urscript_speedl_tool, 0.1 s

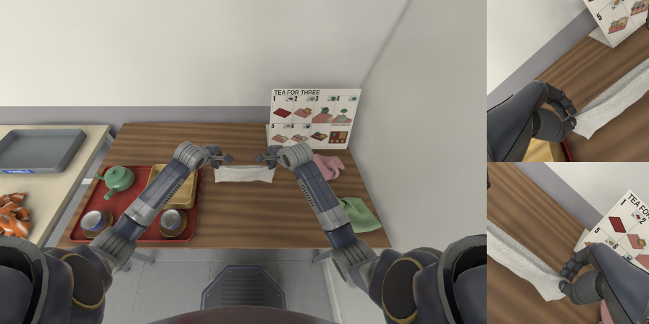R 111 617 420, -6 100 -2, -12 1 99, 3, tips 17 40 123, 23 59 125, 8 58 125, -10 43 56, -22 42 51. L -107 615 419, 7 100 -1, -12 0 -99, 2, tips 17 -42 122, 24 -59 125, 5 -59 124, -10 -43 56, -22 -42 51. Base. Head 0 54. Camera 765, 0 82 58, 100 0 0

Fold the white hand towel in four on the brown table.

speedl(in_tool([0.000, 0.000, 0.000, 0.00, 0.00, 0.00]), a=5) # right
rq_move(255) # right
set_thumb([0.000, 0.000, 0.000]) # right
set_index([0.000, 0.000, 0.000]) # right
set_middle([0.000, 0.000, 0.000]) # right
set_ring([0.000, 0.000, 0.000]) # right
set_little([0.000, 0.000, 0.000]) # right
speedl(in_tool([0.002, -0.001, 0.004, 0.00, 0.00, 0.00]), a=5) # left
rq_move(255) # left
set_thumb([0.000, 0.000, 0.000]) # left
set_index([0.000, 0.000, 0.000]) # left
set_middle([0.000, 0.000, 0.000]) # left
set_ring([0.000, 0.000, 0.000]) # left
set_little([0.000, 0.000, 0.000]) # left
set_base([0.000, 0.000, 0.00])
set_head([0.00, 0.00])
